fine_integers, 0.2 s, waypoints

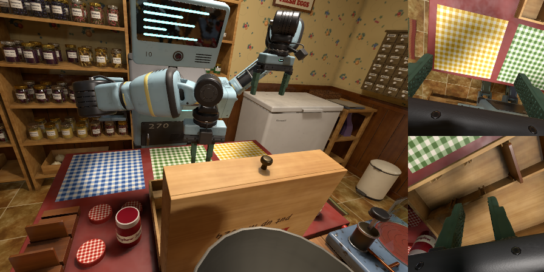R 531 14 145, 0 1 -100, 22 98 1, 32. L 408 287 321, 0 0 -100, 0 -100 0, 110. Base. Camera 978 -168 468, -83 34 -45, 32 94 11
53127,1421,14467,3469,31203,109,3230,40778,28717,32067,31406,2,3,11000,0,0,0

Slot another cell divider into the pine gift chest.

53948,-2741,14405,5922,30883,-37,3230,40774,28684,32076,31412,4,1,11000,-18,-25,0
